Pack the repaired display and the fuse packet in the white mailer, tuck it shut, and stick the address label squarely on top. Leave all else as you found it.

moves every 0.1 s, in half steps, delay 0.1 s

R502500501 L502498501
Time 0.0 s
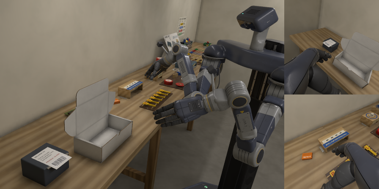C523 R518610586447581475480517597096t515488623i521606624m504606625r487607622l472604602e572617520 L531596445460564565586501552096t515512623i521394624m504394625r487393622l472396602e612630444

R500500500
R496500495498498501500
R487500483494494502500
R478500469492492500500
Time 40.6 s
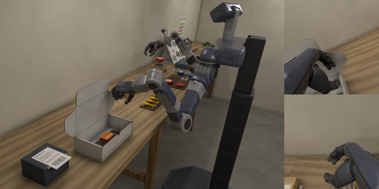C523 R520604702458579455427500568030t515525624i524569625m506570625r490540566l478539560e615622707 L485615514481592536588532464033t515478624i524431625m506430625r490460566l479461559e556637506

L499454596509502510500t500496500i500501500m500502500r500500499
L493454596509504508500t500493499i500502500m500503499r500500497l500499498
L486456596507504504500t500500501i500499500m500499500r500499500l500500501
L480458595507504502500t500502500r500500501l500501501
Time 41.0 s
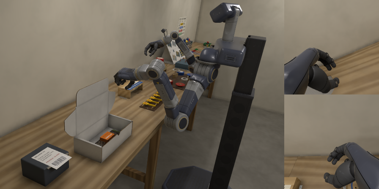C523 R520604702458579455427500568030t515525624i524569625m506570625r490540566l478539560e615622707 L483605536476588541585540465025t515472624i524433625m506433625r490460564l478460558e553639511

L476460595506504500500m500498501l500500501
L473462593508504498500
L469464592507504496500l501500500
L467464593507506494500
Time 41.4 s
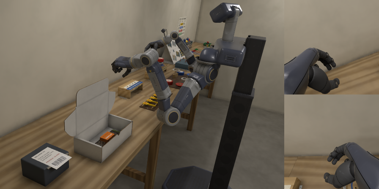C523 R520604702458579455427500568030t515525624i524569625m506570625r490540566l478539560e615622707 L477597557478586546584540464030t515476624i524431625m506431625r490460566l478460559e543634515

L467464595505508490500
L467466595505508488500e446450528
L470470596504508486500
L470470596504508484500
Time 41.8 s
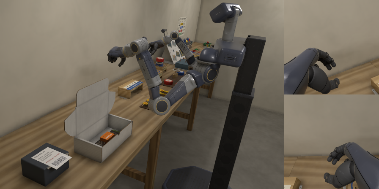C523 R520604703458579455427500568030t515525624i524569625m506570625r490540566l478539560e615622707 L470589578489586550585534461030t515476624i524431625m506431625r490460566l479461560e531625522

L472470598503508480500
L475472599504508478500
L477476600503508476500
L480476602503510474500
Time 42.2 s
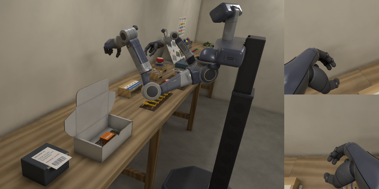C523 R520604703458579455427500568030t515525624i524569625m506570625r490540566l478539560e615622707 L464584600506585553587521455030t515476624i524431625m506431625r490460566l479461560e520612533

L484478596504510472500
L488480589504508472500
L492484565502506479500
L497490540500504487500
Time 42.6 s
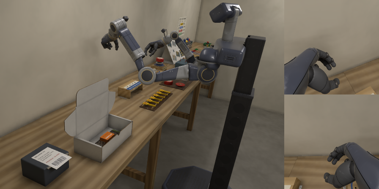C523 R520604703458579455427500568030t515525624i524569625m506570625r490540566l478539560e615622707 L461579621528580553586503449030t515476624i524431625m506431625r490460566l479461560e514598548

L501496516
L501498502502500499500
hold
hold
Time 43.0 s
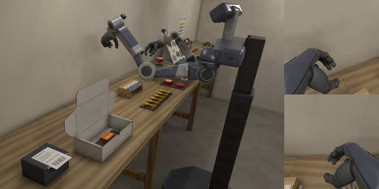C523 R520604703458579455427500568030t515525624i524569625m506570625r490540566l478539560e615622707 L461578625532579553585500448030t515476624i524431625m506431625r490460566l479461560e513593553

hold
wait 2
L503500495
hold
hold
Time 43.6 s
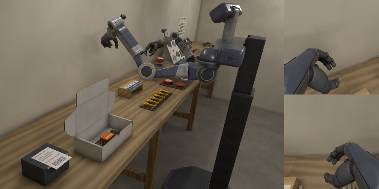C523 R520604703458579455427500568030t515525624i524569625m506570625r490540566l478539560e615622707 L461578624532579553585500448030t515476624i524431625m506431625r490460566l479461560e513594553

hold
hold
B499504501
B498510502
B496518503
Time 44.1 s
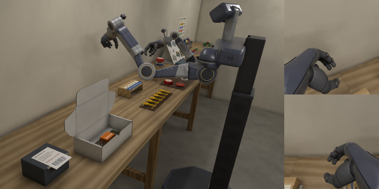C523 R520604702458579455427500568030t515525624i524569625m506570625r490540566l478539560e615622706 L461578624532579553586500448030t515476624i524431625m506431625r490460566l479461560e513594552

B495526505
B493533507
B492539508
B490544509
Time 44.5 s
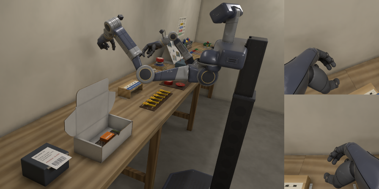C523 R515604688459579454426500567030t515525624i524569625m506570625r490540566l478539560e610622696 L457578608531579553586500450030t515476624i524431625m506431625r490460566l479461560e511594540

B489550510
B488555511
B487559512
B486562513
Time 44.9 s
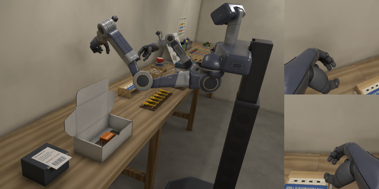C523 R507604662460579453424500565030t515525624i524569625m506570625r490540566l478539560e602622674 L451578581529579554588500452030t515476624i524431625m506431625r490460566l479461560e508594515

B486565513
B486567513
B485569514
B485569514
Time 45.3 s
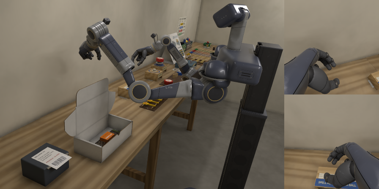C523 R497604627462579451421500562030t515525624i524569625m506570625r490540566l478539560e592622644 L445578544527579555590500456030t515476624i524431625m506431625r490460566l479461560e504594482

B485569514
B485568514
B485566513
B486563512
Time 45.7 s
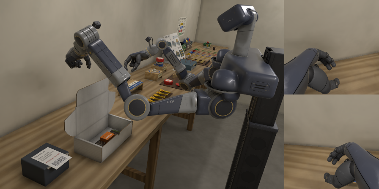C523 R488604591464579450419500558030t515525624i524569625m506570625r490540566l478539560e583622612 L440578506524579557592500460030t515476624i524431625m506431625r490460566l479461560e502594446

B487559512
B488555512
B489551511
B490545509
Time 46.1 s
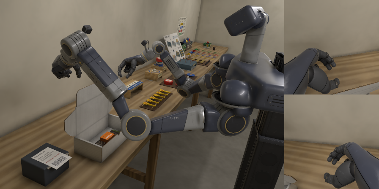C523 R482604560466579449417500555030t515525624i524569625m506570625r490540566l478539560e576622584 L437578473522579558593500463030t515476624i524431625m506431625r490460566l479461560e501594415

B492539507
B493533506
B495526505
B496519504
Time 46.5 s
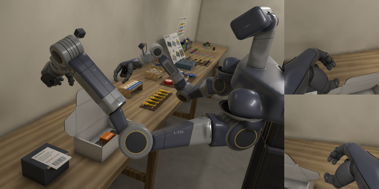C523 R479604540467579448415500553030t515525624i524569625m506570625r490540566l478539560e572622565 L436578452521579558594500465030t515476624i524431625m506431625r490460566l479461560e501594394

B497512503
hold
hold
hold
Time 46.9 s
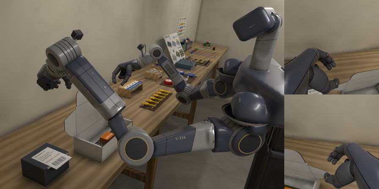C523 R478604535468579448415500553030t515525624i524569625m506570625r490540566l478539560e570622559 L436578447521579558594500466030t515476624i524431625m506431625r490460566l479461560e501594387

hold
hold
hold
hold
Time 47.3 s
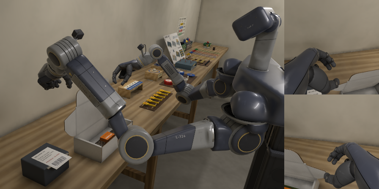C523 R478604536467579447415500553030t515525624i524569625m506570625r490540566l478539560e570622559 L436578448521579558594500466030t515476624i524431625m506431625r490460566l479461560e501594388

hold
hold
R498506494 L502510499
R492514488 L501524498
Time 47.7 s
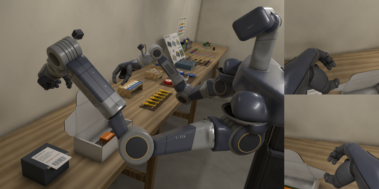C523 R478604536467579448415500553030t515525624i524569625m506570625r490540566l478539560e570622559 L436579447521579558594500466030t515476624i524431625m506431625r490460566l479461560e501594388

R489518482 L498546494
R489520482 L498562494
R494516487 L499578498
R498508492 L501584504
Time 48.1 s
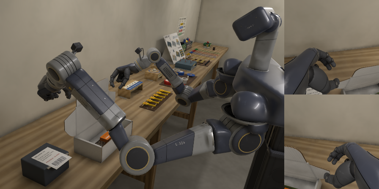C523 R476608532468579447415500553030t515525624i524569625m506570625r490540566l478539560e570624557 L435590447521579558594500466030t515476624i524431625m506431625r490460566l479461560e503601387

R501502496 L503578512
L506566515
L506548515
L505528511
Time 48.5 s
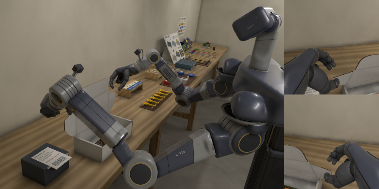C523 R475609532468579448415500553030t515525624i524569625m506570625r490540566l478539560e570625556 L436606449521579558594500466030t515476624i524431625m506431625r490460566l479461560e507613387

L506512505
L504502501
hold
hold
R499502496t500504500i500495500m500495500 L502502501t500496500i500504500m500505500
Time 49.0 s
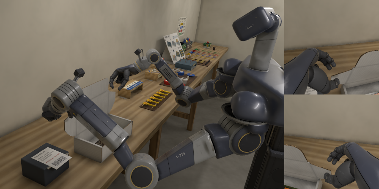C523 R475609532468579448415500553030t515525624i524569625m506570625r490540566l478539560e570625556 L436609451521579558594500466030t515476624i524431625m506431625r490460566l479461560e508616388

R498508492 L504508505
R495516489t500504500i500495500m500495500 L505516511498500499500m500505500e502504499
R494520485t500503500i500495500m500495500 L509520516t500497500i500504500m500504499
R493522483t500503500 L509522516t500497500i500504500m500503500
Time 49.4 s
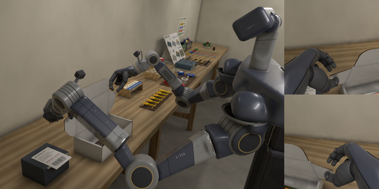C523 R474612530468579447415500553021t515529624i524564625m506564625r490540566l478539560e570626555 L437612452521579557594499466022t515472624i524434625m506436625r490460566l479461560e508617388

R492522481t500503500 L509522516t500497500i500504500
R494516485t500503499i500498499m500498499l501500499 L508516512t499500500i499500500
R498510492t500502500i499500500m501500500l501500500 L504510507t500495499i499502500m500503499r500500499l500500499
R501504496t500503499i500498499m500498499l500500499 L503504503t500499500i499500500m500501500r500499500l499500500
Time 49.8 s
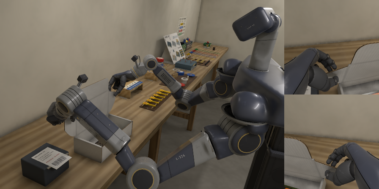C523 R472616527468579448415500553013t515532624i524560625m506561625r490540566l479539559e569629553 L438616456521579557594499466017t515470624i524438625m506438625r490460566l479461560e510620389

Rt500507498i499496499m500496499r500500497l500500498 Lt501494499i500503500m500503499r500500499l500500499
R502498499t500499501i500501501m500501501r500500501l500499500 Lt500501501i501500500m500499500r500500501l500500501
Rt500501500i500501500m500500501r500501500l501500500 Lt500498500i500502500m500502500r500500499l501500500
Rt500498502i501500501m500499501r500500502l500500501 Lt499500501i500502500m500502501r500500501
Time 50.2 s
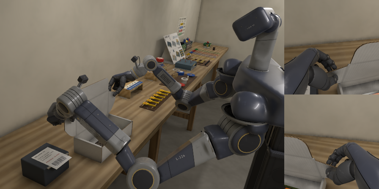C523 R472616527468579448415500553009t515535623i523559625m506559625r490540565l479539559e569629553 L438617456521579557594499466012t515466624i524439625m506440625r490460566l479461559e510621389

Rt500503501i500496500m500495500 Lt500496500i500504500m500504500
Rm500495500 Li500504500m500505500
Rt500505500i500495500m500495500 Lt500496500i500504500m500505500
Rt500506500i500495500m500495500 Lt500496500i500505500m500505500
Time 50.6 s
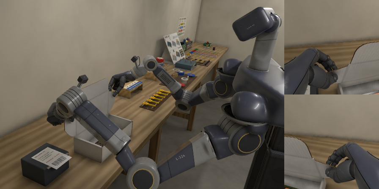C523 R472616527468579448415500553004t515536625i523557625m506555625r490540566l478539559e569629553 L438617456521579557594499466005t515463624i524443625m506444625r490460566l479461559e510621389

Rt500506500i500495500 Li500505500m500501500
Rt500504499i500499500m500498499 Lt500499500m500501499
Rt501509496i499498498m499496497r500500498l501500499 Lt500495498i499501499m499504498r500500499
Rt501514494i499495497m499493495r500500497l501500497 Lt501489496i499503498m499507497r500500497l500500498
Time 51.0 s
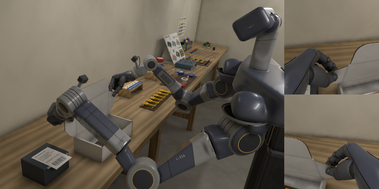C523 R472616527467579448415500553000t515538625i524553626m506554626r490540566l478539559e569629553 L438616456521579557594499466001t515462625i524447626m507446626r490460566l479461559e510621389

R502498499500502500500t501514494m499492496 Lt501486494i499504497m499508496
R504498499500506500500t501514495i499494498r500500497 L506498498500494500500t501487495i499505498r500500497l501500497
R507498496500512500500r500500497l501500497 L507498496500488500500m500508496r500500497
R510498493500522500500m500492496 L511498495500478500500r500500497l501499498
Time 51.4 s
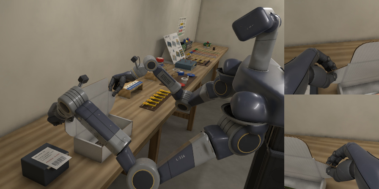C523 R472617527466579449417500555000t515540624i524553625m506554625r490540563l479539556e569629553 L438617456520579558595499469000t515461624i523447625m506447625r490460563l479461557e510621389

R514498492502530499500r500500497e496502495 L515498496500470500500r500500497l500500498
R516498489500534500500t502514495r500500497l500500498e494500493 L517498495501466502500r500500497l500500498
R514498485500538500500 L520498496501464502500
R514498483500538500500 L522498498500462500500r500499497l500499498
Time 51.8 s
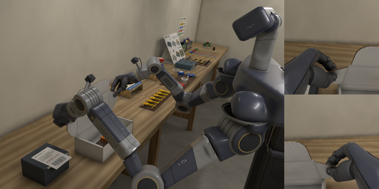C523 R475616526455579458432500573000t515540624i524552625m507554626r491540559l479539553e569630551 L440616455505579561600500491000t515460624i523448625m507446626r490460560l479461554e514626388

R515498479500536500500i499496498m499490495r500501498l500501499 L525498501500462500500
R514500475501536502500 L529500506502464499500
R512500469501536502500 L531500512502464499500t504488496m498511495r499499499l500499498
R510500464499536502500t504513496r499501499l500501499e459490474 L534500517502464501500
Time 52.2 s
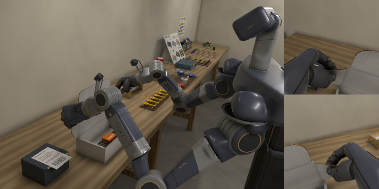C523 R477616523444578473455499589000t513541624i524552625m507555626r491540557l479540552e564630548 L444616454487579560598500520000t512459623i523448625m507445626r490459557l479460552e517631389

R507502460500536506500e456488471 L535502521505466503500
R507504458500534508500i498492497r499501499l500501499 L536504525506466505500t505490497i499506498r500499499
R505506459501530510500 L534506525507466508500e511514524
R506510463504526513500t502513495i498492497m499494497r500502499 L534510523510468512500i498509496m500507496r500499499l500499500
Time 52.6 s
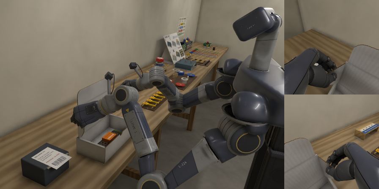C523 R479616516435575489481498598000t516540625i525556626m507552625r490541556l478541551e556629542 L450616457468576557588503547000t515460624i524445626m506448625r490458556l478459551e519635394

R508514464507520517500 L535516519510472514500
R515520466508512519500 L537522512511474516500t501487496i498508497m500504498
R520526469508506521500t499513495i497490497 L535528504514476519500
R523534472511502522500 L535536500516478518500
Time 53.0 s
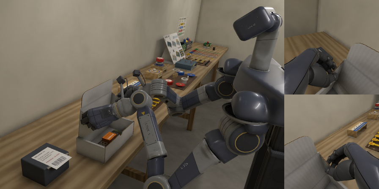C523 R481618511424565504498492600000t519540625i525558626m507552625r490543556l478541551e554631536 L456618458446565554574507566000t517461624i524443626m506449625r490457556l478458551e525641397

R524540474510498520500 L534542496515478516500t499488495i498511496r500499500
R523544479506494519500t497512495e562556490 L529546494515480514500
R520548484505488517500e583566484 L523550493512482513500
R518544491504482515500e600560487 L519548494512484511500
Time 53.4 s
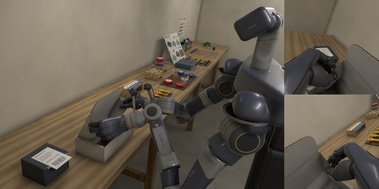C523 R487625508414550508500485599000t518540624i523558626m507552625r490543556l478541551e563641534 L462625456429549550561508579000t517460624i524444626m506448625r490457556l478458551e538651397

R517538493501480512500t498509496i499492497m499496498e603544497 L517542495510486507500
R515530496500482508500t500504499i500498499m500499499e581524506 L514532498507490504500
R512520497501486504500t501500500i500502500m500501500e555512509 L508524500502494501500t498490496m500506497
R510508499501490502500t501499500i500503500m500502500
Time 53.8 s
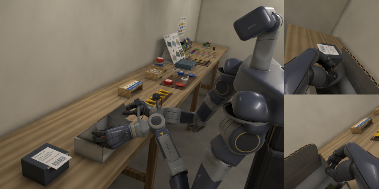C523 R490631507409542498491483598002t518538624i524558626m506553625r490543556l478541551e583650533 L465631454421541546552505585000t517460624i524445625m506447625r490457556l478458551e548655396

R514498498t500498500i499504500m500503500
R526492495t500496500i499504500m500504500
R533490492t498487499i500510499m500513500r500498504l500500503
R529492494t498489499i500507499m500512500r500499504l500499503
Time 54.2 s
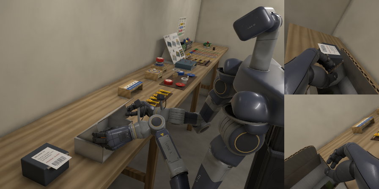C523 R494631506409541495487483598010t518535625i523563626m506557625r490543556l478541551e588651534 L465632454421540545551505586000t517460624i524446625m507447625r490457556l478458551e549655396

R519496494t498492500r500498507l501498506
R510498497l500499504 L501508502
Ri501499500r500500504l500500503
Rt499500500r500500502l500500502
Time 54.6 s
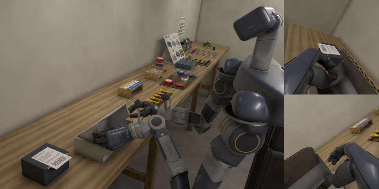C523 R498630505409541495488483598028t516525624i523569625m506568625r490541563l478540557e590652533 L465632454421540545551505586000t517460624i524446625m507447625r490457556l478458551e549655396

Rr500500502 Lt497489497
hold
Rr500500502l501500501
hold
hold
R502500499
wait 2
R507494508501496496500t500495500i500505500m500505500
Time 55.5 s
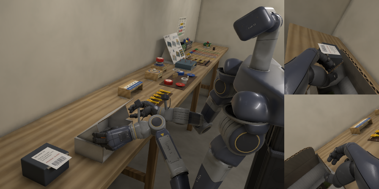C523 R498630505409541495488483598027t515526624i524568625m506568625r490541566l479540559e590652533 L465632454421540545551505586000t516460624i524446625m507447626r490457556l478458551e550655396

R511484522500490492500t500487500i500513500m500513500
R514470535499482488500t500479500i500521500m500521500e515478544
R518458539499476484500t500478500i500521500m500521500e513472552
R513446536500472479500e498466551
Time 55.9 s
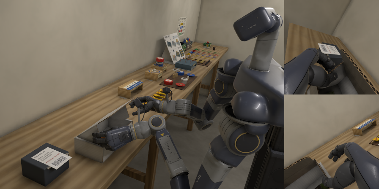C523 R500626511413548487477485596059t515510625i524584626m507584625r490541566l479540559e593649539 L465632454421540545551505586000t516460624i524446625m507447626r490457556l478458551e549656396

R506440527500472477500m500507500e473458552
R497440518498470478500e454444557
R489440512497470476500e444432558
R478440509497470476500e438422551
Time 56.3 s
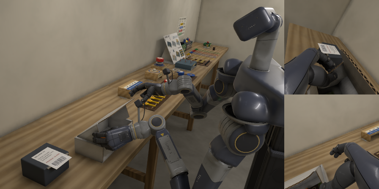C523 R501614516427561469455491589080t515499624i524594625m507594625r490541566l479540559e588640551 L465632454421540545551505586000t516460624i524446625m507447626r490457556l478458551e549656396

R468444503495472476500e440422543
R459454495495472476500
R449464490493472477500
R442480486493472475500
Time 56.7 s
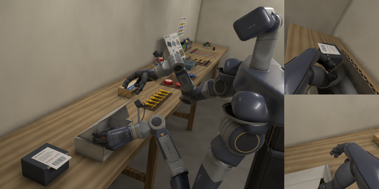C523 R493603516448572453436504577080t515499624i524594625m507594625r490541566l479540559e575623560 L465632454421541545551505586000t516460624i524446625m507447626r490457556l478458551e549656396

R439494482493472475500
R438506481493474477500
R439516478493474477500
R441524478491474478500e455472480
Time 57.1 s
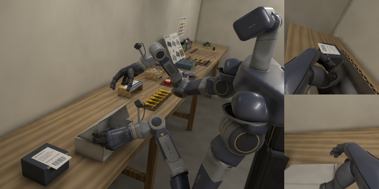C523 R480603511474576441424521561080t515499624i524594625m507594625r490541566l479540559e563613559 L465632454421541545551505586000t516460624i524446625m507447626r490457556l478458551e549656396

R443530477491474476500
R447534476491476476500
R450538473489476478500
R454542472489476478500
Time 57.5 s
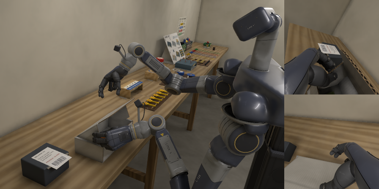C523 R469610506501574433419540543080t515499624i524594625m507594625r490541566l479540559e552607553 L465632454421541545551505586000t516460624i524446625m507447626r490457556l478458551e549656396

R456546471489476476500
R464548469487476477500
R472548467488476479500
R482550468488478481500
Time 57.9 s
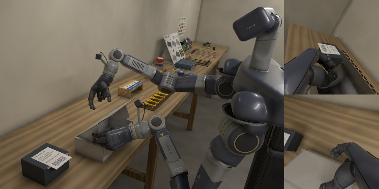C523 R461619499527564429421558522080t515499624i524594625m507594625r490541566l479540559e541603542 L465632454421541545551505586000t516460624i524446625m507447626r490457556l478458551e549656396

R494548471489480482500 Lt498492497i499505498m499506497
R505544480492486486500 L501504502t499497499i500502499m500502499
R509536489496492493500 L501502502t500501500i500499500m500499500
R509530495 L502500499t500502500i500498500m500498500
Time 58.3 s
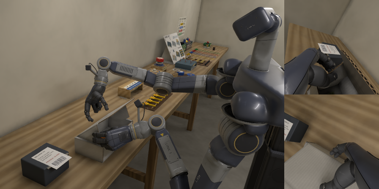C523 R460629493545554429427568507080t515499624i524594625m507594625r490541566l479540559e534599531 L465632454421541545552505586000t516461624i524446625m507447626r490457556l478458551e549656396

R508526498500500500500 L508498498t500503500i500497500m500497500
R508518498 L518494491t500504500i500496500m500496500
R506512498t498503500 L528490481498502501500t499497500i500502500m499504499r500503510l501503509
Rt497505500 L535488477492506502500t499495500i499504500m499506499
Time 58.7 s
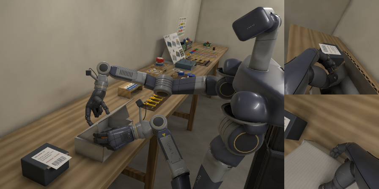C523 R461634493545554429428569505084t517495624i524594625m507594625r490541566l479540559e535603531 L468631453421542545552505585007t516464624i524442625m507443626r490457556l478458551e551656396

R504504499t497506501 L538486479486510502500
Rt496507501 L535484486480516502500t500501500i499505500m500503500
L533480492473520502500t501496498i500502499m500501499
Rt496507501 L532476501470522503500t501490497i499504499m500504498r500500498l500500498
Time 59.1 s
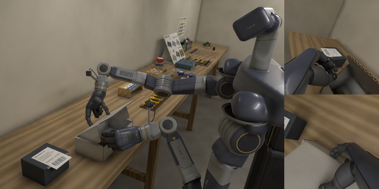C523 R461634493546554429428569506082t517497624i524594625m507594625r490541566l479540559e535603531 L475628449425546547560516578000t515461625i523447626m506449625r490460566l479461560e560659394

Rt496507501 L529474508470522505500t501484495i499505498m499506497r500500497
Rt495507501 L527472513472522504500t501489497i499503499m500504498r500500497l501500497e491496492
Rt495507500 L525472516472522504500t500498499i500500499m500501499r500500497l501499497e474494491
L524470518470522505500t500498499i500501499r500500497e465492496
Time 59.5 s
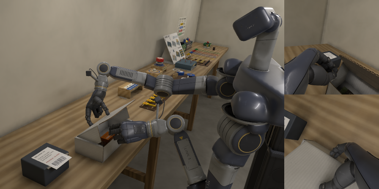C523 R461634493546554429428569506080t516499625i524594625m507595625r490541566l479540559e535603531 L482623451432555548571534562000t515456624i523448625m506449625r490460563l479461557e563659393

Rt496506500 L525472520470524503500r500500497l500500498e458490498
L523470522470522505500m500502500r500499498l500500498
L523470522470522505500l500500499
L521470523470522505500r500499500
